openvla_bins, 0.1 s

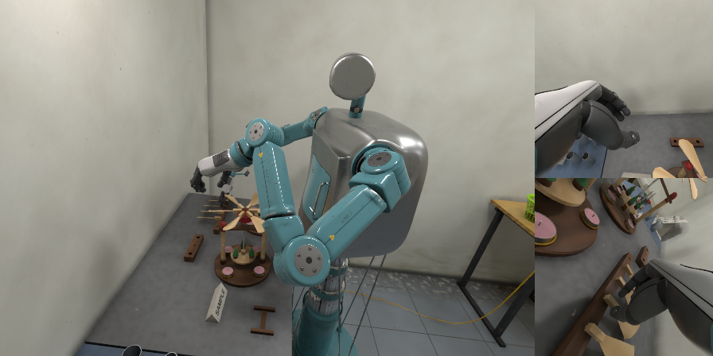R -221 123 1369, -31 85 43, -8 43 -90, 10, tips 15 29 125, 16 65 125, 6 44 74. L -151 18 747, -23 58 78, 93 -10 34, 31, tips 15 -23 125, 22 -69 125, 4 -70 125. Base. Camera 784, 7 -89 -44

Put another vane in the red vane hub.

128 131 130 128 128 128 27 128 128 128 128 128 128 128 128 128 128 128 128 128 128 128 85 128 128 128 128 128 128 128 128 128 128 128 128
